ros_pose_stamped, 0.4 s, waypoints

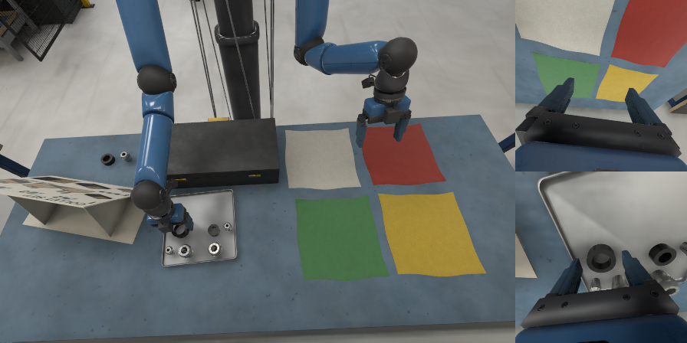R 594 -244 37, 10 0 -99, 0 100 0, 73. L 445 382 228, 32 11 -94, -2 99 11, 94. Base. Camera 806 29 788, -46 0 -89, 8 100 -4
right_pose: {position: {x: 0.5939, y: -0.2435, z: 0.0374}, orientation: {x: 0.000, y: 0.999, z: -0.001, w: 0.051}}
right_gripper: {position: 0.0729}
left_pose: {position: {x: 0.4453, y: 0.3823, z: 0.2279}, orientation: {x: 0.000, y: 0.985, z: 0.058, w: 0.165}}
left_gripper: {position: 0.0940}
base: {forward: 0.0000, left: 0.0000, turn_left: 0.000}

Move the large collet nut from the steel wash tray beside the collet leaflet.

right_pose: {position: {x: 0.5944, y: -0.2439, z: 0.0239}, orientation: {x: 0.000, y: 0.999, z: -0.001, w: 0.053}}
left_pose: {position: {x: 0.4454, y: 0.3823, z: 0.2278}, orientation: {x: 0.000, y: 0.985, z: 0.058, w: 0.164}}
